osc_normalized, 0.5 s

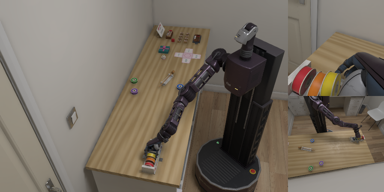R 715 -52 881, 38 32 -87, 64 -77 0, 33, tips 13 8 105, 13 70 105, 6 38 53, -9 36 47, -18 35 42. Base. Camera 1276 811 2271, -40 -63 -67, -81 58 -7

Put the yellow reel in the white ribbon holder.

[-0.038, -0.031, -0.090, 0.189, -0.223, 0.001, 0.56, 0.000, 0.000, 0.000, 0.000, 0.000, 0.000, 0.000, 0.000, 0.000, 0.000, 0.000, 0.000, 0.000, 0.000, 0.000, 0.000, 0.000, 0.000]
